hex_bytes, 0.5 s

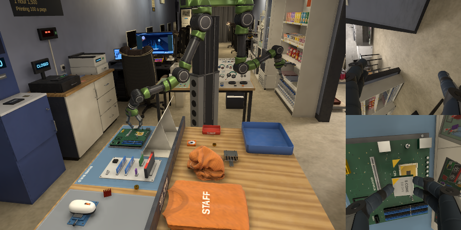R -304 720 1500, 13 99 -2, 98 -13 -17, 33, tips 0 -25 145, 12 25 146, -12 25 146. L 994 503 2036, 77 62 14, -61 78 -12, 126, tips 0 75 145, 12 -74 147, -12 -74 147. Base. Camera 1624, -2 39 92, 100 5 0

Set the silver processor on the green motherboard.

7FD7FC80B800800800DA58008008008008008008008008007FC8027F28008008000008008008008008008008008008008C595D801
